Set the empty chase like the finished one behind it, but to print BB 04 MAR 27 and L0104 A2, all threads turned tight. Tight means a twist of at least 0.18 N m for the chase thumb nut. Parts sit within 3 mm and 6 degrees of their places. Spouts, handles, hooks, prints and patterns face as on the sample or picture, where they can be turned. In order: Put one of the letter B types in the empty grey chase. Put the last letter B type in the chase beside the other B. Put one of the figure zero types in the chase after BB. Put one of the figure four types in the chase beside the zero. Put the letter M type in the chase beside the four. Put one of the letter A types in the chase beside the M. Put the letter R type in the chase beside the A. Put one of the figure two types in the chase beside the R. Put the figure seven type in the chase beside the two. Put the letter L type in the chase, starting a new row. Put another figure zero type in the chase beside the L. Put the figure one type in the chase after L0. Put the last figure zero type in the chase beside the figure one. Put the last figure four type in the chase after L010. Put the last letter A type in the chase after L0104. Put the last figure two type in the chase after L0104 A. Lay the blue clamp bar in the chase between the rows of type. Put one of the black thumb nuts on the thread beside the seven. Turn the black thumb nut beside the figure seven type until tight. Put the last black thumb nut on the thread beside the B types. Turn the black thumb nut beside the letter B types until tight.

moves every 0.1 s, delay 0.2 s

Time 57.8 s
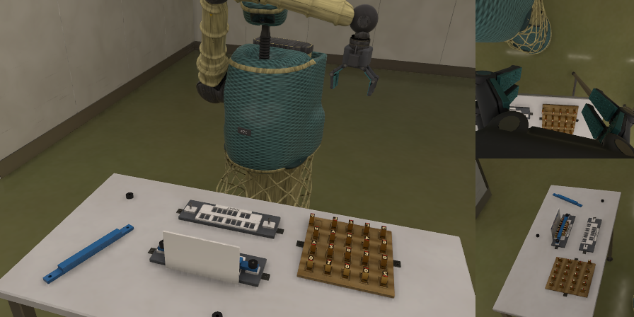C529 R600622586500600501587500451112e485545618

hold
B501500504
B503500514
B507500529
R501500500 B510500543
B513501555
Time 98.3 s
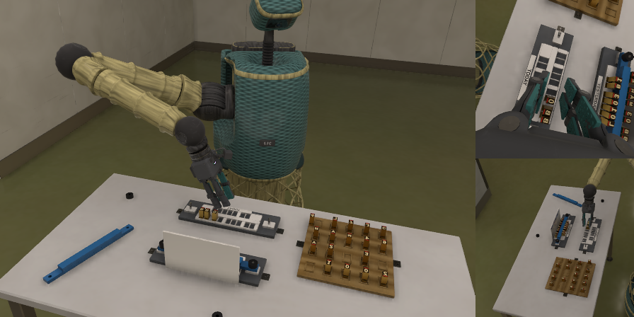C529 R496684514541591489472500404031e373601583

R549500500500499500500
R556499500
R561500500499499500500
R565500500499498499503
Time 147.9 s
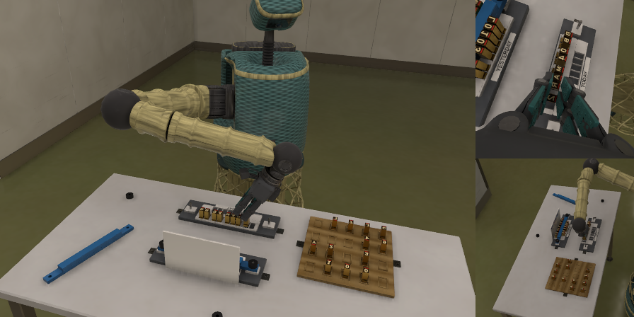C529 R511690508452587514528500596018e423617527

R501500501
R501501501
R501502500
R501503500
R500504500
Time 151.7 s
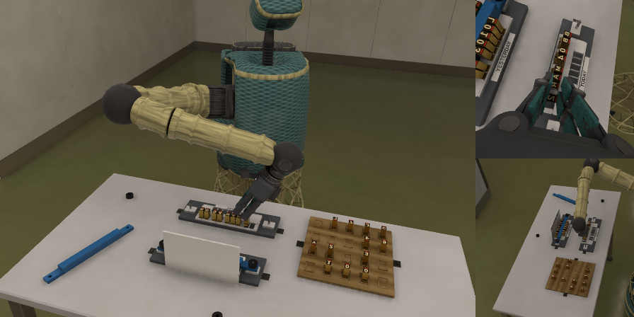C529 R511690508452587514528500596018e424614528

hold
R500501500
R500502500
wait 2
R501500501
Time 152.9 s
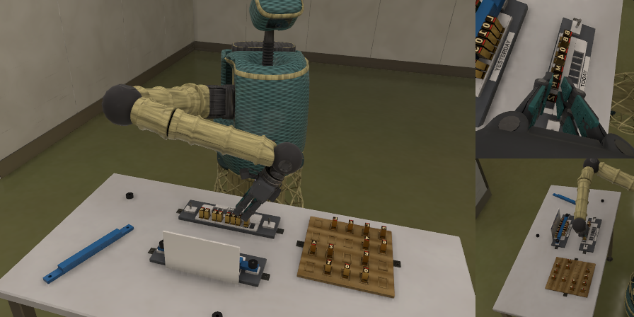C529 R511691508452587514528500596018e424614527

R501501500
R501501500
R500502500
R500502500
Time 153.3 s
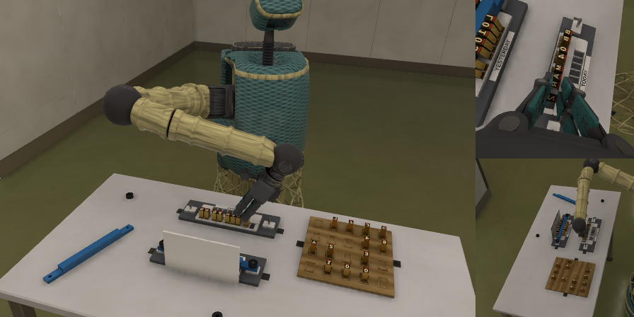C529 R511691508452587514528500596018e424614527

hold
R500503499
hold
R500504499
hold
hold
R500503499
R499503499
hold
hold
hold
hold
R499504499
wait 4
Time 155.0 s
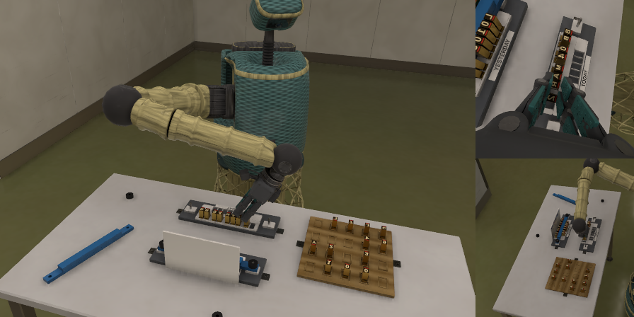C529 R511692508452587514528500596018e424615527

R499503499
R500501499
R500500499
R500499500
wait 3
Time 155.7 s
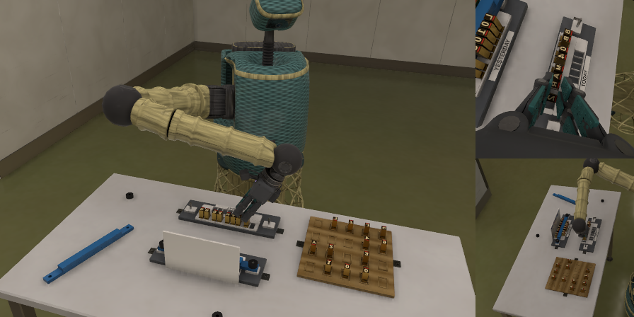C529 R511691508452587514528500596018e424615527

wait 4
R501500501
hold
R500501501
R500502500
hold
R501501500
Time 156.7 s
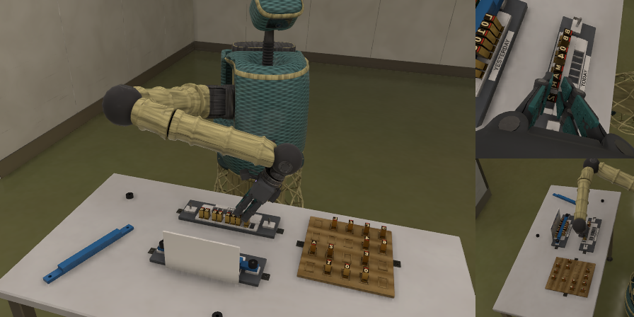C529 R511692508452586514528500596018e424614527

R500501500
R500501500
R500501500e498505499
R500501499e499504499
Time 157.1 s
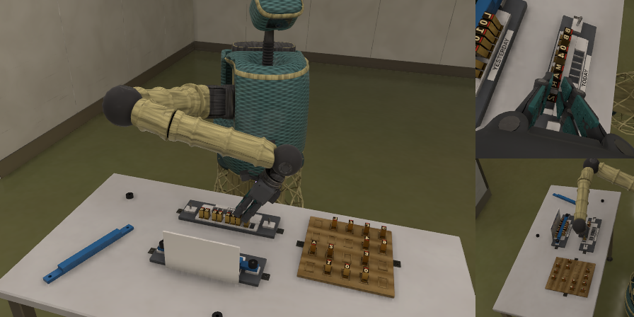C529 R511692508452586514528500596018e424615527

hold
hold
R500501500499500500513
hold
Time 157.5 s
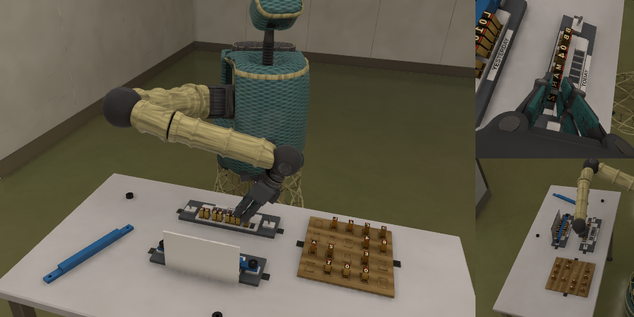C529 R511693508452587515528499596018e424616527

hold
R501500500500500500500
R501499500
R500494500
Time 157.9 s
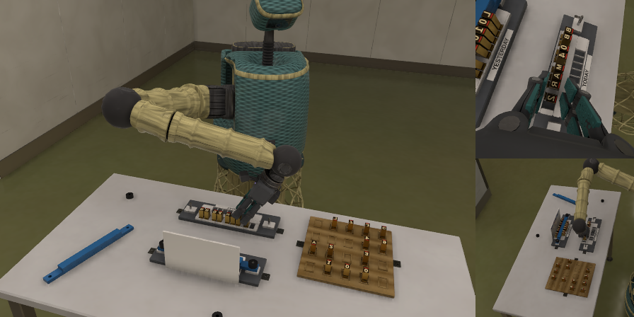C529 R511693508452587514528500596031e423616527

R500488500
R501481501500501500500
R504478501500503500500e504479506
R507483501500507500500e509474506
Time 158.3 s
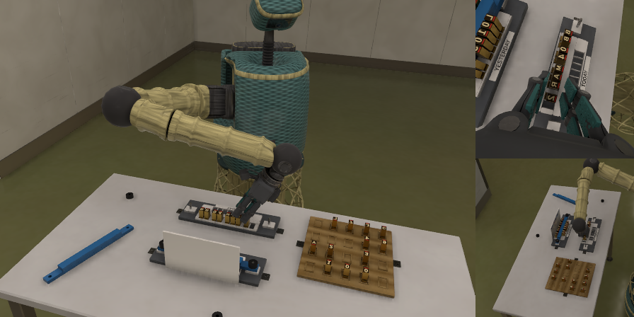C529 R511690508452587514528500596031e423615527

R512490501500512500500e511482502
R517497501500518500500
R522500502500524499500
R527500503500530499500
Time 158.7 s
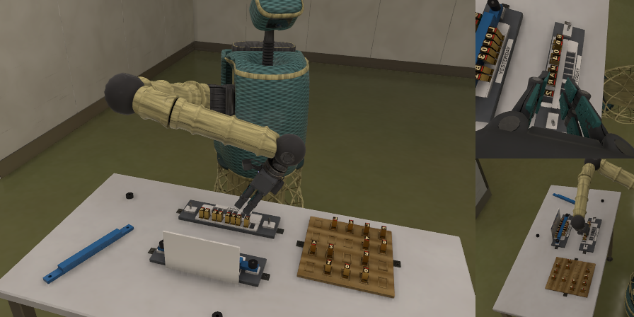C529 R514683509454587519538500592031e426606529

R532500503499534499500
R537500503499538499500
R540500502499542498500
R542500502499544498500
